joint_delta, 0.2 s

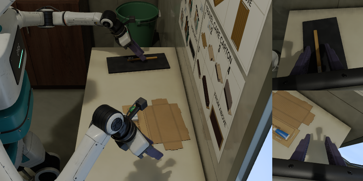R joints 32 45 -20 120 -129 91 18, 523 -244 111, 53 20 -82, 35 -94 0, 45. L joints 40 56 -39 94 -131 63 27, 614 386 38, 60 0 -80, 0 -100 0, 42. Torso joints 362. Base. Camera 356 -806 853, 14 75 -65, 98 -18 1

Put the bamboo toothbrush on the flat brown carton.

R500500500500500500500500 L493494497491491487500500 B500500500
